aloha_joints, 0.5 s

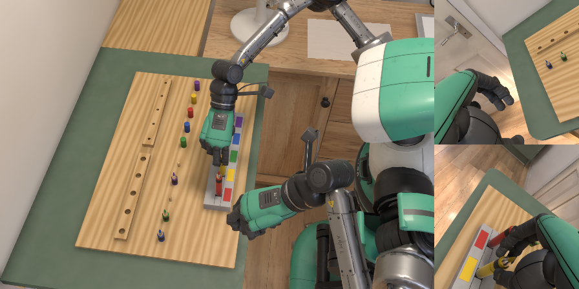R joints 146 33 -127 104 -31 44 133, 483 -13 119, 0 0 -100, 6 100 0, 13, tips 15 33 125, 24 61 125, 6 61 125, -10 43 56, -22 42 51. L joints 137 77 -71 132 97 -106 62, 380 249 280, 0 -1 -100, -99 -15 0, 42, tips 15 -18 124, 23 -75 125, 6 -75 125, -10 -40 66, -21 -39 59. Torso joints 150. Base. Camera 387 697 1121, 9 -59 -80, -99 -15 0
[2.398, 1.337, -1.240, 2.299, 1.695, -1.848, 1.091, 0.44, 0.015, -0.018, 0.124, 0.023, -0.075, 0.125, 0.006, -0.075, 0.125, -0.010, -0.040, 0.066, -0.021, -0.039, 0.059, 2.550, 0.583, -2.219, 1.812, -0.548, 0.770, 2.319, 0.13, 0.015, 0.033, 0.125, 0.024, 0.061, 0.125, 0.006, 0.061, 0.125, -0.010, 0.043, 0.056, -0.022, 0.042, 0.051, 0.150, 0.000, 0.000, 0.000]

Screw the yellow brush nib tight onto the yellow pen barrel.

[2.398, 1.336, -1.240, 2.298, 1.695, -1.848, 1.091, 0.44, 0.015, -0.017, 0.124, 0.023, -0.075, 0.125, 0.006, -0.075, 0.125, -0.010, -0.040, 0.066, -0.021, -0.040, 0.059, 2.209, 0.330, -1.919, 1.286, -0.524, 1.586, 1.387, 0.26, 0.015, 0.026, 0.125, 0.024, 0.066, 0.125, 0.006, 0.067, 0.125, -0.010, 0.041, 0.062, -0.021, 0.039, 0.058, 0.150, 0.000, 0.000, 0.000]
